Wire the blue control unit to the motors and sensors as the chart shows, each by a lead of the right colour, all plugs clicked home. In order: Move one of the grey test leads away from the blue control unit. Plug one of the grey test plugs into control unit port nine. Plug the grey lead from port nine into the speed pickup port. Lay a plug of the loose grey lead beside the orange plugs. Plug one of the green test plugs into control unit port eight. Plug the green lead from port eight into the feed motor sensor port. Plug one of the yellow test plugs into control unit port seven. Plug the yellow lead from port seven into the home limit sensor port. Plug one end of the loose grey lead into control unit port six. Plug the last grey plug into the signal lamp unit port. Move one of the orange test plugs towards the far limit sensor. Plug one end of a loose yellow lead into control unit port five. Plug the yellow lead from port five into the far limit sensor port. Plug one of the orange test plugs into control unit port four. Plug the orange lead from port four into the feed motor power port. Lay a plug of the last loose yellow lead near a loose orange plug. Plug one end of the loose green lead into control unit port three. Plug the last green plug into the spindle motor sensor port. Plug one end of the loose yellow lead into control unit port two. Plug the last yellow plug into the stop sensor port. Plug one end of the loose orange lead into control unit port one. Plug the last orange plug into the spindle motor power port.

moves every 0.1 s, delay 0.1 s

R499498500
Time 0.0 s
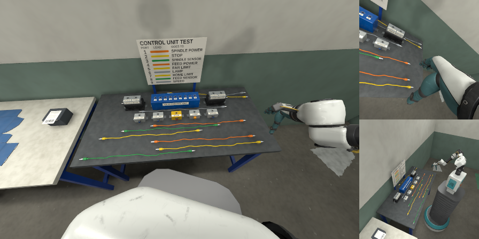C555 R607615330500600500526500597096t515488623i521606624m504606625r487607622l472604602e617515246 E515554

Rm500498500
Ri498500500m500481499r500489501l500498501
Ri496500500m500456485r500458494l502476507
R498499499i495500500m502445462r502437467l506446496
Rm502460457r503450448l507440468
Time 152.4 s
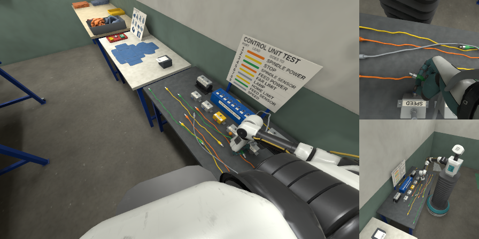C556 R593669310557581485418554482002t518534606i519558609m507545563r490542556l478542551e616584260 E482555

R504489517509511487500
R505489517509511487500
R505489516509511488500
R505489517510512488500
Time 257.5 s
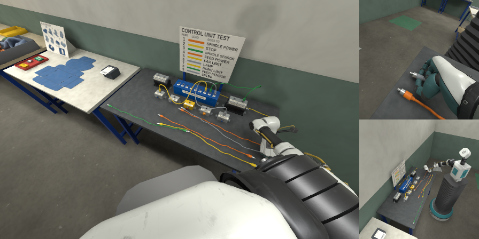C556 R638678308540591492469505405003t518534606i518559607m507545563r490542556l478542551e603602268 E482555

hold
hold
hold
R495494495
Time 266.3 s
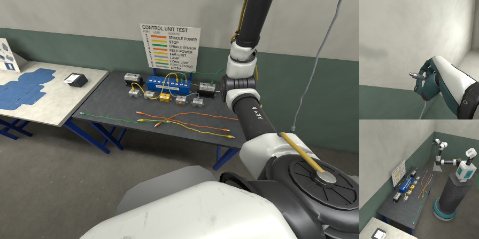C556 R586503368552565556543424548002t516535605i518558608m507545562r490543555l478542550e550568331 E482555

hold
hold
hold
hold
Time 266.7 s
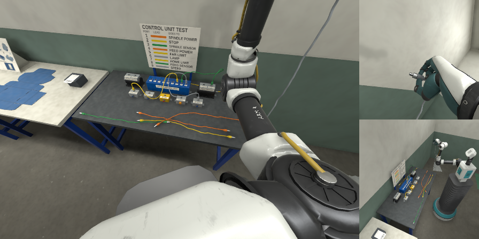C556 R586503367552564557544423547002t517535605i518558608m507545562r490543555l478542550e550567332 E482555

hold
Rt504524486i506477482
hold
E495500
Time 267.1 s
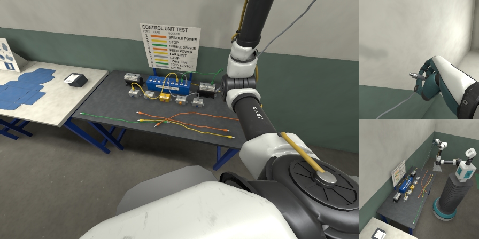C556 R586503367552565556544424548002t516535606i518558608m507545562r490543555l478542550e550567331 E482555

E476500
E452500
E437500
E444500
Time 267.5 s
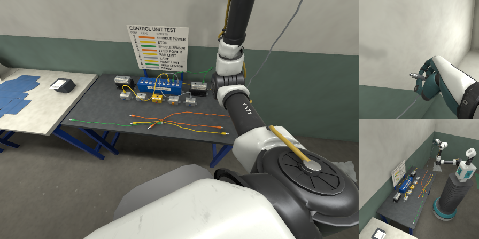C556 R570503376545564562538424552002t516535606i518558608m507545562r490543555l478542550e539567336 E475555

hold
hold
hold
hold
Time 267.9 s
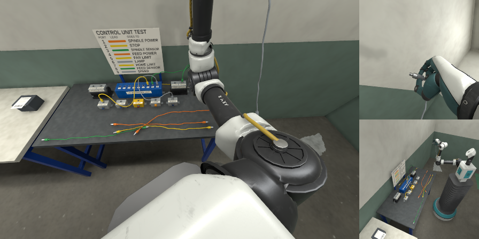C556 R547503385535565568529424558002t516535606i518558608m507545562r490543555l478542550e522567341 E466555

hold
hold
hold
hold
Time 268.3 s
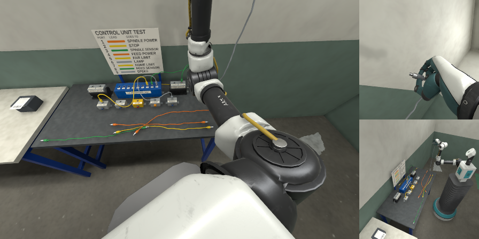C556 R547503385534565568529424558002t516535606i518558608m507545562r490543555l478542550e522567341 E466555

R500498496
R501498495
R501498496
hold
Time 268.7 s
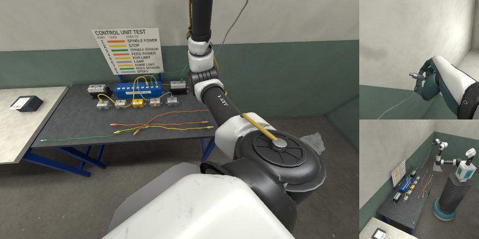C556 R547503384534564568529424558002t516535606i518558608m507545562r490543555l478542550e522567341 E466555

hold
hold
hold
hold
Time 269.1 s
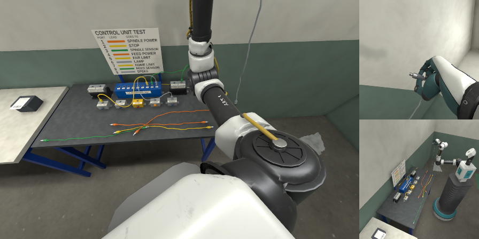C556 R547503384534565568529424558002t516535606i518558608m507545562r490543555l478542550e522567341 E466555

R500497496
hold
hold
hold
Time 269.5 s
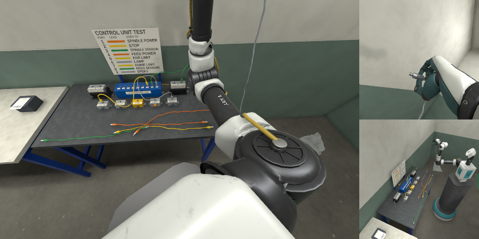C556 R547503384534564568529424558002t516535606i518558608m507545562r490543555l478542550e522567341 E466555

hold
hold
hold
hold
